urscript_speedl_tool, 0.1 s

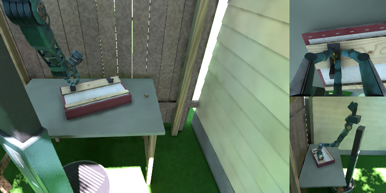R -507 707 1085, 0 100 -1, 99 -1 -16, 27, tips 0 -23 153, 19 11 152, -18 10 152. Base. Camera 819, 3 59 81, 100 -5 0

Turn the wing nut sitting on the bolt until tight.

speedl(in_tool([-0.005, 0.021, 0.001, -0.04, 0.01, 2.00]), a=5)
rq_move(207)
set_thumb([0.000, 0.000, 0.000])
set_index([0.000, 0.000, 0.000])
set_middle([0.000, 0.000, 0.000])
set_base([0.000, 0.000, 0.00])
